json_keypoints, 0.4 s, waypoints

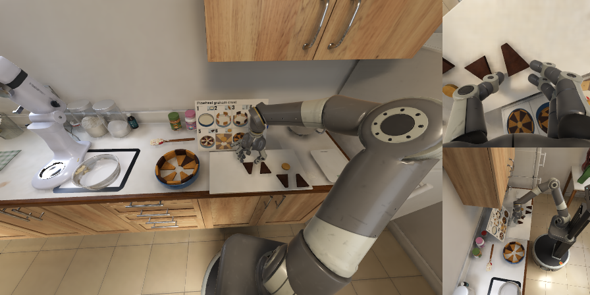R 544 110 66, 0 0 -100, 30 95 0, 49, tips 0 -36 176, 30 35 178, 0 35 179, -30 124 157. Base. Head 11 47. Camera 18 171 695, 67 13 -73, 18 -98 0
{"arm": {"points": [544.3, 109.9, 185.6, 533.9, 77.5, 65.5, 554.4, 142.9, 65.7], "thumb": [0.0, -36.5, 176.0], "index": [30.3, 35.0, 178.4], "middle": [0.0, 35.4, 178.5], "ring": [-30.3, 124.5, 157.2]}, "base": [0.0, 0.0, 0.000], "head": [0.186, 0.822]}

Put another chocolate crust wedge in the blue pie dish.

{"arm": {"points": [543.2, 109.1, 154.5, 531.7, 73.1, 34.4, 554.6, 145.8, 34.6], "thumb": [0.0, -40.7, 175.9], "index": [30.3, 38.5, 178.3], "middle": [0.0, 38.9, 178.4], "ring": [-30.3, 124.7, 157.5]}, "base": [0.0, -0.1, 0.001], "head": [0.184, 0.821]}
